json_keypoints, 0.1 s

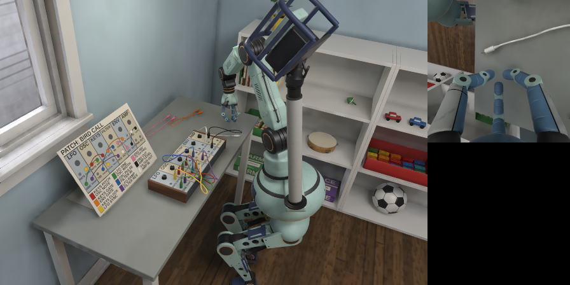R 181 -348 818, -20 17 -96, 75 -60 -26, 18, tips 0 -17 146, 14 9 147, -15 8 146. Base. Camera 155 1247 1787, 6 -81 -58, -99 -12 7
{"arm": {"points": [205.7, -368.1, 933.7, 166.9, -336.9, 822.9, 195.4, -359.7, 813.0], "thumb": [0.0, -17.2, 146.4], "index": [14.3, 8.5, 146.6], "middle": [-14.7, 8.4, 146.5]}, "base": [0.0, 0.0, 0.000]}

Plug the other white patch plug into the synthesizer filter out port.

{"arm": {"points": [204.0, -355.5, 934.1, 159.7, -332.2, 823.4, 192.4, -349.3, 813.3], "thumb": [0.0, -18.0, 146.2], "index": [14.4, 8.8, 147.2], "middle": [-15.6, 9.1, 146.3]}}
